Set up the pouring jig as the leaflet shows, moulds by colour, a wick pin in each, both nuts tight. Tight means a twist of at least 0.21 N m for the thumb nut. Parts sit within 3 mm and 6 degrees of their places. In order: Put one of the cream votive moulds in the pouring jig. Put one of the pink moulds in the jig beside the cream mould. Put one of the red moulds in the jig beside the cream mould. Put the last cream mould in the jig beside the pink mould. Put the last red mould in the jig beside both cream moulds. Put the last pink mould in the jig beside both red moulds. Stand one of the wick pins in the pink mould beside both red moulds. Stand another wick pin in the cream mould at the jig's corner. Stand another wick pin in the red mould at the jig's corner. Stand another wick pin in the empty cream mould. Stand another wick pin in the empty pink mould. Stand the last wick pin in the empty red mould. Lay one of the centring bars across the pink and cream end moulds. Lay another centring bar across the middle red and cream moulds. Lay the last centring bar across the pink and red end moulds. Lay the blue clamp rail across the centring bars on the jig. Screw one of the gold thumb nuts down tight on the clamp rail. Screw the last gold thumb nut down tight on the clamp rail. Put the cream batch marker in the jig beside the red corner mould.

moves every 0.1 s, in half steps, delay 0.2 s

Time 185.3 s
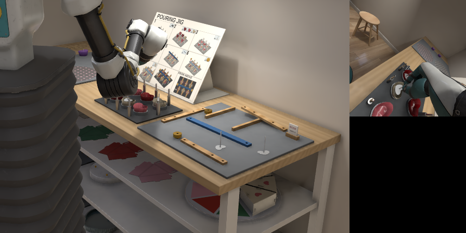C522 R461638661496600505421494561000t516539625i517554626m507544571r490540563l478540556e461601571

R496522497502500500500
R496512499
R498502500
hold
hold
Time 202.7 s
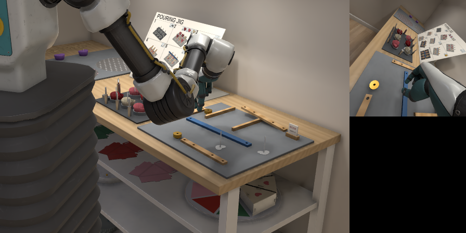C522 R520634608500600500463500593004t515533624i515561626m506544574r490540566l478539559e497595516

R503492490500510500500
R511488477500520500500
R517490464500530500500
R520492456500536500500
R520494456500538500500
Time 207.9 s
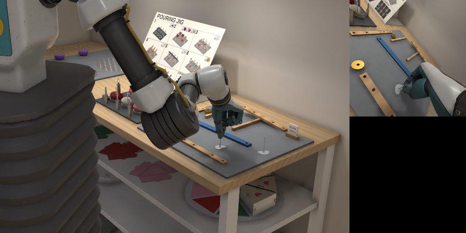C522 R537644580500600500552500585000t515539624i516553626m506544573r490540565l479539559e497593483

hold
Rt501502499i501498499r500500499
Rt500501500i500499500r500500501
Rt500493500i499509500m500500502l500500501
Rt500494501i499509500r500500502l500500502
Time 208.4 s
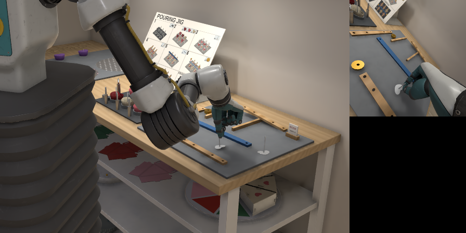C522 R537644580500600500552500585000t515539624i517552625m506544571r490541563l479539557e497593483

Rm500500503
hold
Rr500499501
hold
hold
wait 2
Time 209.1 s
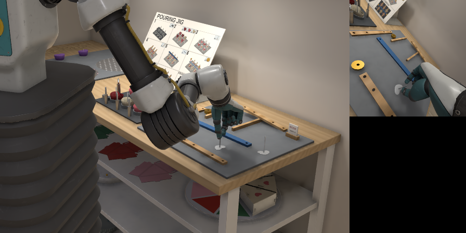C522 R537644580500600500552500585004t515533625i516561626m506544574r490540566l479539559e497593483

hold
Rt500506500i500495500
hold
Rt500506500i501494500
Rt500506500i501494500
Ri501494500
Rt500505499m500500499r500500499
Rt500505499i500496499m500500498r500501498l500500499
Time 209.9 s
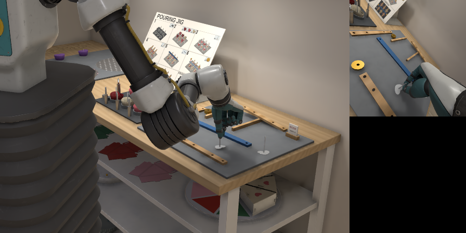C522 R537644580500600500552500585000t515541625i517554626m506544574r490540566l479539559e497593483

Rm500500497l500500498
Rr500501498
Rt500503499m500500499r500500499
Rt501503499i501497499m500500501
Rr500500501l500500501
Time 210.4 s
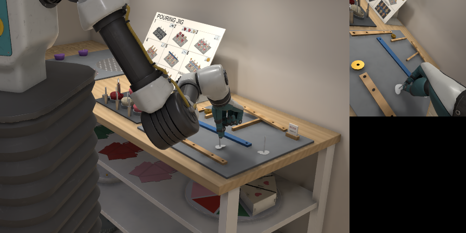C522 R537644580500600500552500585000t515542625i516553626m506544571r490541564l479539557e497593483

hold
Rt500501499i499502500m500500501r500500501
Rt500495499i498509501m500500501r500499501l501500501
Rt500491499i498513501m500500502r500500502
Rt500491499i498515501l500500501
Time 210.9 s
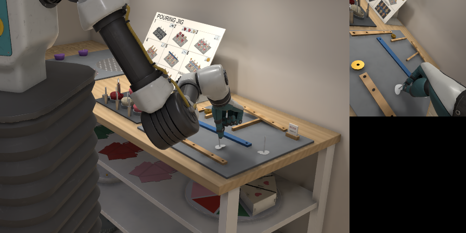C522 R537644580500600500552500585000t514540625i517550625m506544573r490541564l478539558e497593483

Rt500494500i499509500r500500501
Ri500503499
hold
R498496502t501500500
R498482502
R498468502
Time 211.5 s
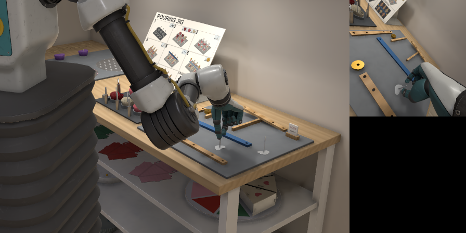C522 R537644580500600500552500585007t514531624i515563626m506544574r490540566l478539559e497593483

R498468500500506500500
R496478499500510502500
R496488499500508502500
R498492502500504500500
hold
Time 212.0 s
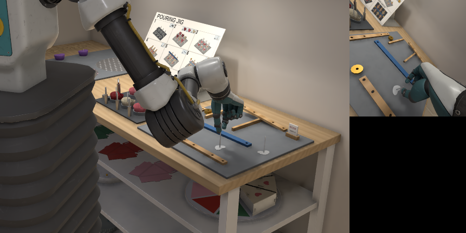C522 R537638579499600500556500583007t515531624i516563625m506544574r490540566l478539559e500591482

hold
R498498502
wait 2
R498510500498502500500t500502499i500498499
R496524499t500503499m500500498r500500498l501500499
R496526499500502500500t500502500i500499500m500500499r500500499l501500500
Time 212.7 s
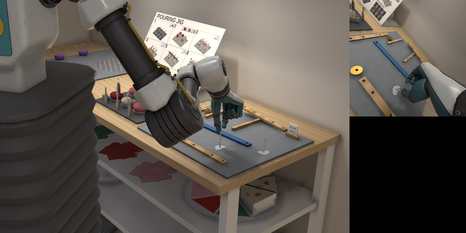C522 R537638579500600500557500582007t515531624i516563625m506544574r490540566l478539559e499592482

R498520502t500501500m500500498r500500498l500500499
R498510500m500500498l500500499
R498502502t500501500i500499500r499500498l500500498
Rt500498500i500501500m500500502r500500502l500500501
Rt500501500i500499500m500499501r500500501l500500501
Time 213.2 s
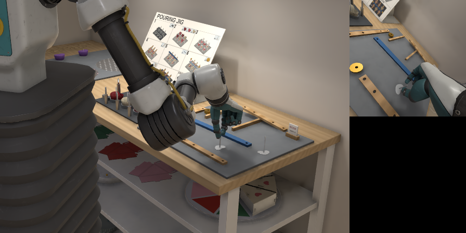C522 R536644579499600500558500582004t515534624i516561625m506544572r491540564l479539558e496594483

Rm500499500r500501500l501500500
Rt500503501i500497501m500500501r500500501l500500501
R500498500t500503501i500497501
Rt500503500i501496500
Rt500505500i501493500
Rt500505500i501493499
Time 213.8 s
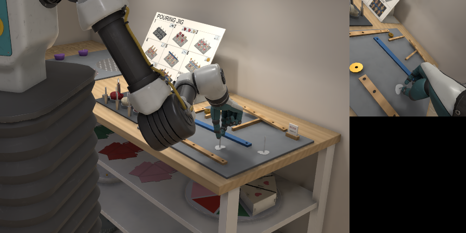C522 R536644579500600500558500582000t515536625i516558626m506544574r490540566l478539559e496595483

hold
Rt500503499
Rm500500498r500500498l501500498
Rm500500497
Rr500500497l500500498
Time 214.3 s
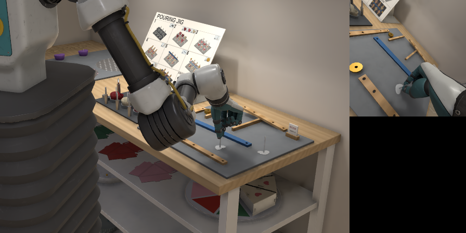C522 R536644579500600500558500582000t515539625i517554626m506544574r490540566l478539560e496594483

Rm500500498r500501498
hold
hold
R498486502
R495474503
R484470516500490498500
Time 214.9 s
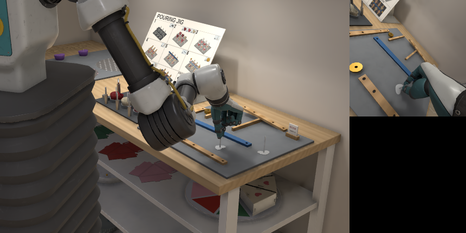C522 R536644579499600500558500582000t515539625i517554626m506544571r490541563l478539557e496594483

R467474532500480498500
R452478550500470500500
R443480560500462500500
R440482564500460500500
R440484564500460500500
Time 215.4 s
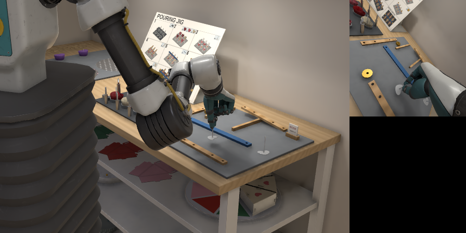C522 R530638586500600500544500590000t515539625i517554626m506544571r490541563l478539557e494596487

R440486564500460500500
R438488564500460500500
R438488564502460500500
R438488562502460502500
R440488562500460500500
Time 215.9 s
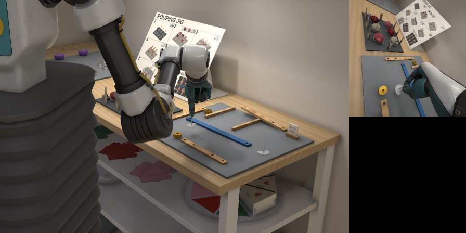C522 R514635603501600500510500600000t515539625i517554626m506544571r490541563l478539557e485603505

R440488562500460500500
R438490562500460500500
R438490562502460500500
R438492562502460500500
R438492562500460502500
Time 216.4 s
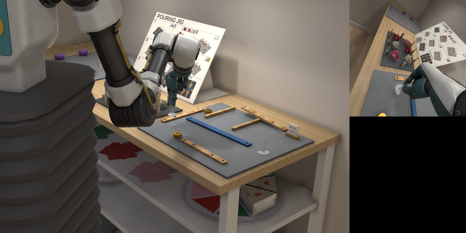C522 R499633619500600500474500597000t515539625i517554626m506544571r490541563l478539557e475603524

R438492562500460502500
R438492562502460500500
R439494560502460500500
R441498558502460500500
R446502553500464500500
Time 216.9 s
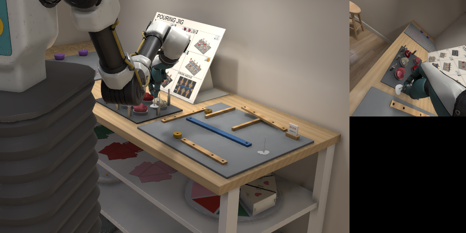C522 R484632635499600501442499581000t515539625i517554626m506544571r490541563l478539557e468596544

R455508544500472500500
R467518530502480500500
R482524516502490500500
R491518505500496500500
hold
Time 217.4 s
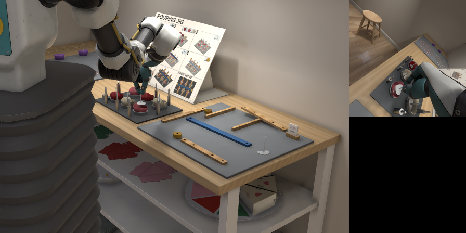C522 R473634646499600500423499564000t515539625i517554626m506544571r490541563l478539557e465585560

hold
hold
hold
hold
R498496498
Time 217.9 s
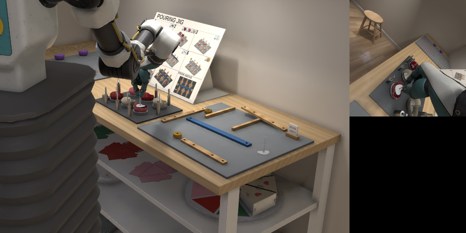C522 R472637647499600500422499563000t515539625i517554626m506544571r490541563l478539557e465584561

R499496496
hold
hold
hold
R498498498504502503500
R498500498507502505500
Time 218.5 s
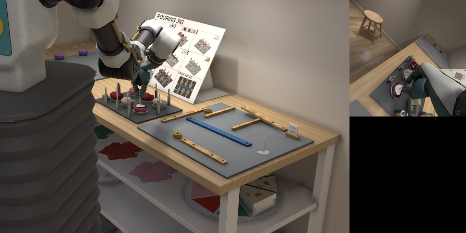C522 R473637646499600500422499563000t515539625i517554626m506544571r490541563l478539557e464584560

R499502496509504505500
R499502496509504505500
R499512496
R500518498504502503500
R498524500
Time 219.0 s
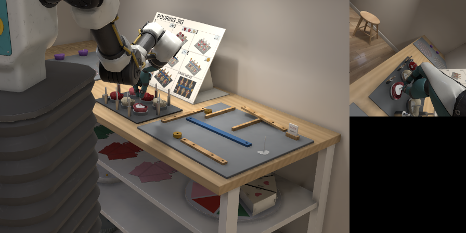C522 R472638646495600506424492565000t515539625i517554626m506544571r490541563l478539557e465587557

R498522498
R496512497
R498502498
hold
hold
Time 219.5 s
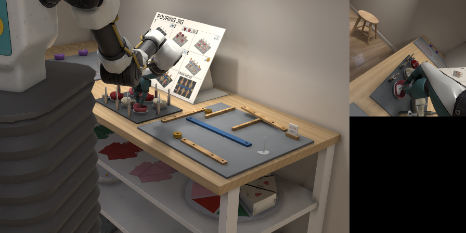C522 R473643646494600507425491565000t515539625i517554626m506544571r490541563l478539557e466587557

Rt501501499i500499499
Rt500499500i500499500
Rt500498500i500502500
Rt500496500i500504500
Rt500494500i499507499m500500501r500500501l500500501
Ri499510499m500500502r500500502
Rt500498500i499506499m500500503l500500502
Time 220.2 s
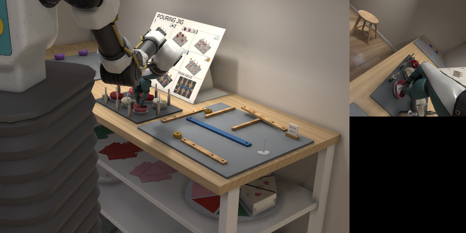C522 R473644646494600507425491565000t515537624i517553626m506544571r490541563l478539557e466587557

Ri500502500r500500502
R498488500l501500501
R498474500i500499500r500499501
R501458496
R507444491
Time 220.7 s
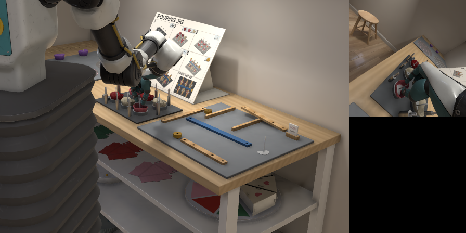C522 R473643646494600507425491565005t515533624i516561626m506544574r490541565l478539559e466587557

R530446474500504500500
R560464450498508500500m500500501
R583484431496510497500
R590490426498510498500
R589492428498512500500
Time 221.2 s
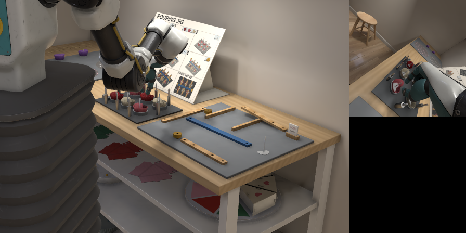C522 R479632641494600507427491567005t515533624i516561626m506544574r490540566l479539559e469591551

R589494428496512499500
R591496428496512499500
R589496428498512498500
R590496426498512498500
R590498426498510498500
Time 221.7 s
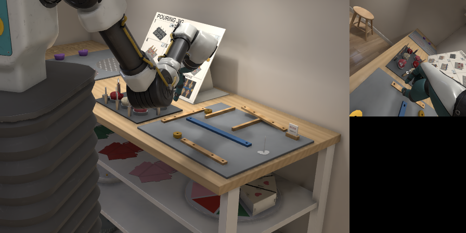C522 R503631623496600506434493575005t515533624i516561626m506544575r490540566l479539559e487595534

R590498426496510499500
R589500428496512499500
R591500428496512499500
R589500428498512500500
R590500426498512498500
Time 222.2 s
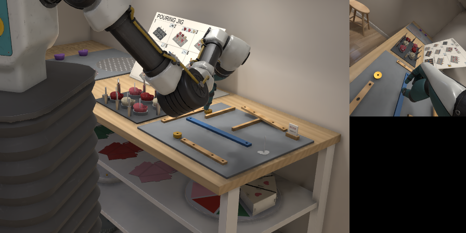C522 R527631604498600504441496581005t515533624i516561626m506544575r490540566l479539559e506589515

R590502426498512498500
R589504428498512500500
R589504430498512500500
R582506433496510497500
R571508442496508497500
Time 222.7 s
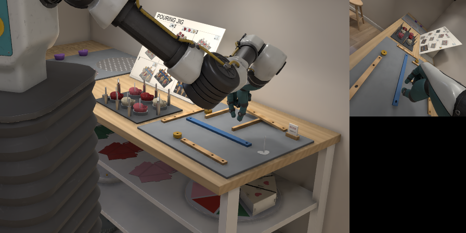C522 R551633585499600502450498587005t515533624i516561626m506544575r490540566l479539559e520576500

R553514457498508500500
R532520474
R512520488
R501510494
hold
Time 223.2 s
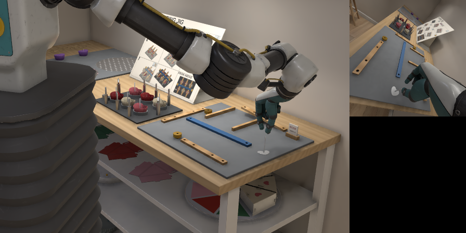C522 R568636572499600501457499590005t515533624i516561626m506544575r490540566l479539559e524570499

R498496500
hold
hold
hold
R496508499498502498500
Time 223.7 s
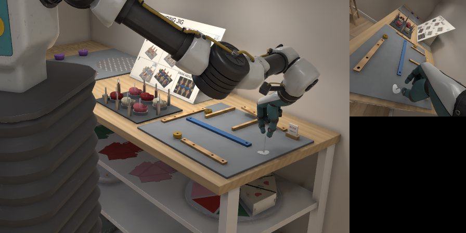C522 R568638572500600500457500590005t515533624i516561626m506544575r490540566l479539559e523571500

R494520499
R494524499
R496518499
R496508499
R496502499
hold
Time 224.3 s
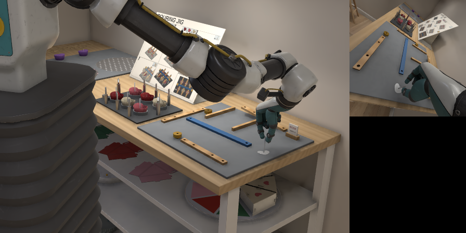C522 R568643572500600500458501591005t515533624i516561626m506544575r490540566l479539559e522573502

hold
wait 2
Rt500505500i501494500
hold
Rt500505500i501494500
Rt500505500i500494499
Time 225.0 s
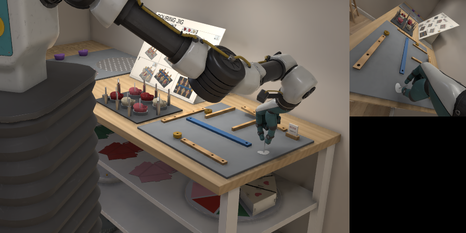C522 R568644572501600500458501591001t515535624i516558626m506544575r490540566l479539559e522574502

Rt500505500
Rt500501499i500498499
Rt500503499i500497499m500500498r500500499l500500499
Rm500500497r500501498l500500498
Ri501496499
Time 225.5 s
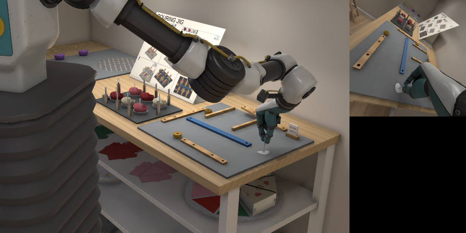C522 R568644572501600500458501591000t515538625i516554626m506544575r490540566l479539559e522574502

Rm500500498r499501498l500500498
hold
hold
R498484500
R496472501500502500500
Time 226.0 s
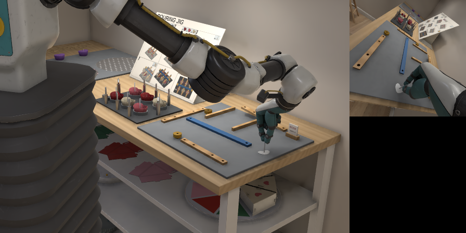C522 R568644572501600500458501591000t515538625i517553626m506544571r490541563l479539557e522574502

R485462508500506500500
R469462518500512500500
R456462526500514500500
R452466527500516500500
R458474524502514500500
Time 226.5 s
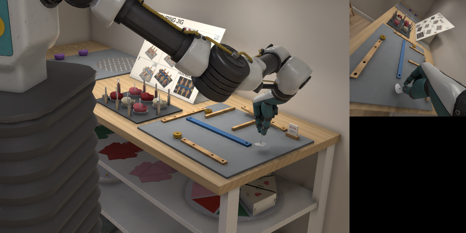C522 R564637574500600499463501593000t515538625i517553626m506544571r490541563l479539557e523571497

R469482520502510502500t501504498i500497499m500500499r500500499
R482490512500506502500
hold
hold
hold
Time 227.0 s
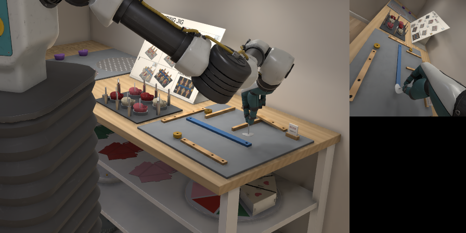C522 R557633579500600500471500596000t515539624i516553626m506544570r490541562l479539557e523570491

hold
B501501499
B504506497
B508513493
B513520489
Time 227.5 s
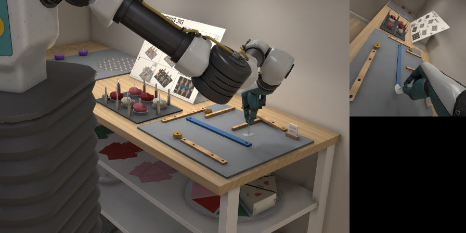C522 R557633579500600500472500596000t515539624i516553626m506544570r490541562l479539557e523570491

R493494505500500498500 B517527486
R495496505 B521533483
B526538479
B530543476
B532548474
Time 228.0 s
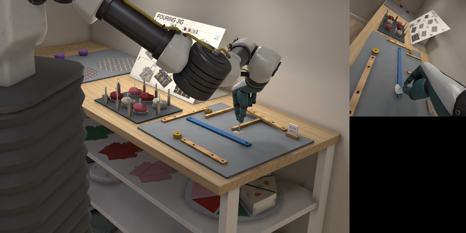C522 R549632584500600500476500597000t515539624i516553626m506544570r490541562l479539557e513570496

B534551472
B537554470
B538557469
B540559468
B541560468
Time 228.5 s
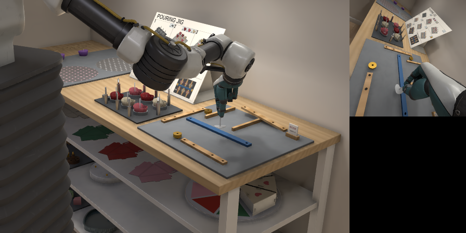C522 R535632594500600500487500599000t515539624i516553626m506544570r490541562l479539557e491570510

B540559468
B540559468
B539556469
B538555469
B534551472
